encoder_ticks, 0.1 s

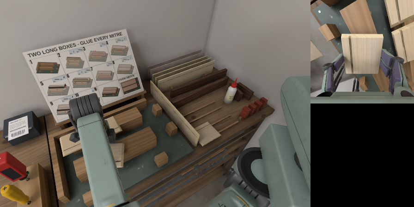R joints -54 111 75 101 66 100 -70, 689 -6 121, -1 0 -100, 32 -95 0, 91. Torso joints 599. Base. Camera 445 244 693, 18 -68 -71, -97 -24 -1
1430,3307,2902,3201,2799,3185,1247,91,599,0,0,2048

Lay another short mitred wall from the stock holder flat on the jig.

1446,3306,2948,3100,2830,3178,1166,80,599,0,0,2048
